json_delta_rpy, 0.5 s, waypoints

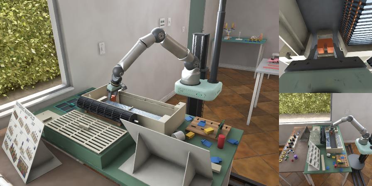R 566 -369 84, 0 -34 -94, 100 0 0, 49. Base. Camera 1523 569 688, -74 -54 -40, -58 82 -2

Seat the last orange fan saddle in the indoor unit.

{"arm": {"position": {"x": -0.6, "y": 1.6, "z": -20.9}, "rotation": {"roll": -0.3, "pitch": 0.4, "yaw": 0.0}, "grip": 0.35}, "base": {"forward": 0.0, "left": 0.1, "turn_left": 0.0}}
